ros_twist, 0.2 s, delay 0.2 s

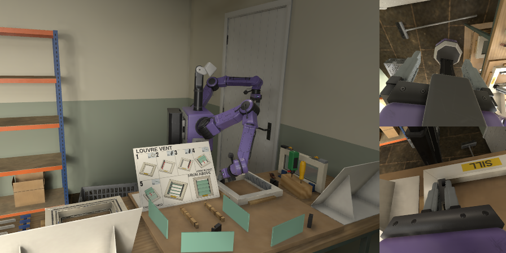R 124 -424 76, -25 76 -60, 95 31 0, 15. L 522 184 370, 0 0 -100, 0 -100 0, 94. Base. Camera -292 -1908 708, 15 97 -22, 99 -14 3

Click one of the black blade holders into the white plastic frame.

right_twist: {linear: {x: 0.002, y: 0.001, z: 0.007}, angular: {x: 0.00, y: 0.00, z: 0.00}}
right_gripper: {position: 0.029}
left_twist: {linear: {x: 0.000, y: 0.000, z: 0.000}, angular: {x: 0.00, y: 0.00, z: 0.00}}
left_gripper: {position: 0.094}
cmd_vel: {linear: {x: 0.000, y: 0.000}, angular: {z: 0.00}}
